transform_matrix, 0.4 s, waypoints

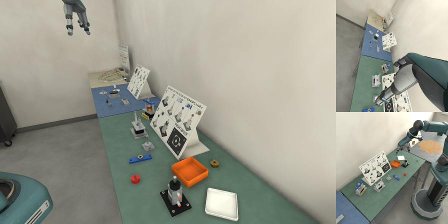R 564 25 595, 0 1 -100, 100 1 0, 71, tips 15 -12 123, 16 104 124, 6 44 82. Base. Camera -126 -463 587, 89 18 -41, 19 -98 -3
matrix: -0.006 1.000 0.000 0.564 1.000 0.006 0.009 0.025 0.009 0.000 -1.000 0.595; gripper: 0.071; thumb: 0.015 -0.012 0.123; index: 0.016 0.104 0.124; middle: 0.006 0.044 0.082
base: 0.000 0.000 0.000

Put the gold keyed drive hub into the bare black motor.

matrix: -0.006 1.000 0.000 0.564 1.000 0.006 0.009 0.017 0.009 0.000 -1.000 0.587; gripper: 0.064; thumb: 0.015 -0.003 0.124; index: 0.015 0.096 0.125; middle: 0.006 0.043 0.074
